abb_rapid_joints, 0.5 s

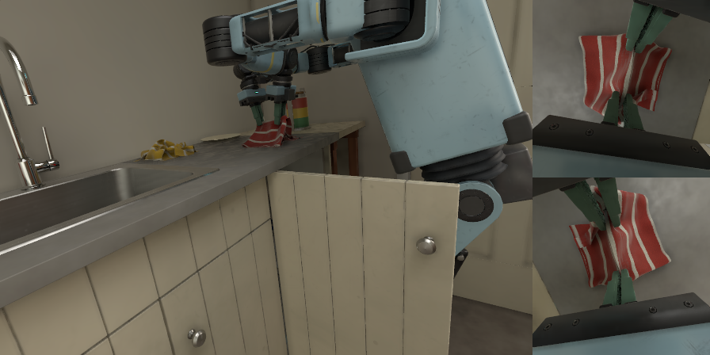R joints 107 11 -88 66 99 -96 -116, 525 -39 989, -23 3 -97, 14 99 0, 3. L joints 109 11 -92 104 77 -87 86, 435 -26 991, 23 -2 -97, -13 -99 -1, 10. Torso joints 465. Base. Camera -75 843 1064, 55 -80 -26, -84 -53 -12
T_ROB_R: MoveAbsJ [106.6,10.5,-88.2,66.4,99.3,-96.1,-115.5], vmax, fine, tool0;
T_ROB_R: g_MoveTo 3.1;
T_ROB_L: MoveAbsJ [109.4,11.2,-92.4,104.2,76.8,-87.0,86.1], vmax, fine, tool0;
T_ROB_L: g_MoveTo 9.7;
Set_torso [465.4];
Set_base [0.0,0.0,0.0];

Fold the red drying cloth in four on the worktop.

T_ROB_R: MoveAbsJ [108.9,14.6,-86.4,68.8,101.7,-93.6,-102.1], vmax, fine, tool0;
T_ROB_R: g_MoveTo 0.7;
T_ROB_L: MoveAbsJ [112.9,13.6,-90.9,102.8,80.1,-86.4,66.5], vmax, fine, tool0;
T_ROB_L: g_MoveTo 5.4;
Set_torso [466.2];
